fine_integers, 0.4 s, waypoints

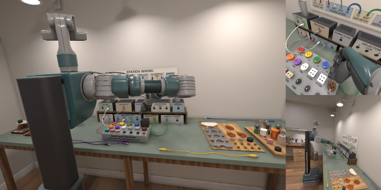R 499 -195 165, -6 44 -90, 99 15 0, 9, tips 17 29 106, 18 64 108, 6 43 74, -10 40 66, -21 39 59. Base. Camera -468 -438 529, 95 21 -21, 20 -98 -6
49924,-19473,16472,-17981,-21012,-4224,950,1748,2927,10604,1768,6423,10819,626,4330,7430,-986,4022,6643,-2131,3896,5926,0,0,0

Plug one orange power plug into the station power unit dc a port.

49942,-19459,16467,-17982,-21014,-4221,923,1751,2907,10614,1758,6393,10798,638,4368,7365,-1020,4030,6604,-2110,3894,5923,-17,-9071,-5
